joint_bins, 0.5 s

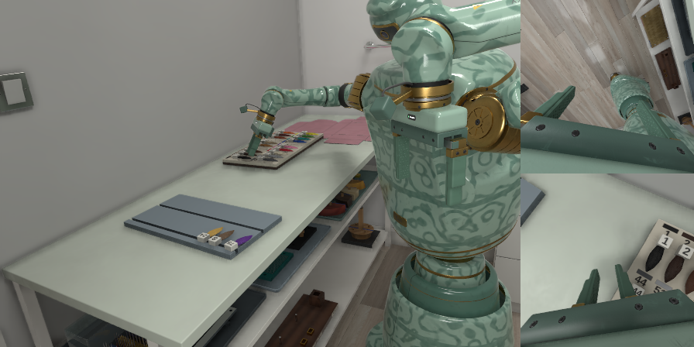R joints 130 113 -112 114 -124 79 -17, 419 -565 80, 48 -4 -87, -5 -100 1, 29. L joints 28 128 7 132 163 -98 67, 336 333 251, -4 0 -100, 1 -100 0, 110. Torso joints 194. Base. Camera 704 827 490, -21 -92 -33, -96 25 -10

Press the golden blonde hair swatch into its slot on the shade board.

125 60 104 144 134 98 182 67 128 128 128 128 129 128 128 255 127 128 128 128
